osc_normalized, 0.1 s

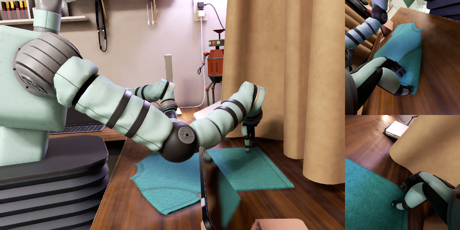R 648 -93 763, -1 0 -100, 63 78 -1, 36, tips 13 15 105, 18 64 106, 4 64 105. L 438 65 764, 0 0 -100, 2 100 0, 36, tips 13 -15 104, 18 -63 105, 4 -63 105. Base. Camera 146 -865 1074, 30 93 -21, 95 -32 -6

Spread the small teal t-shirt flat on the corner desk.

[0.000, 0.000, 0.000, 0.000, 0.000, 0.000, 0.12, 0.000, 0.000, 0.000, 0.000, 0.000, 0.000, 0.000, 0.000, 0.000, 0.000, 0.000, 0.000, 0.000, 0.000, 0.000, 0.11, 0.000, 0.000, 0.000, 0.000, 0.000, 0.000, 0.000, 0.000, 0.000, 0.000, 0.000, 0.000]
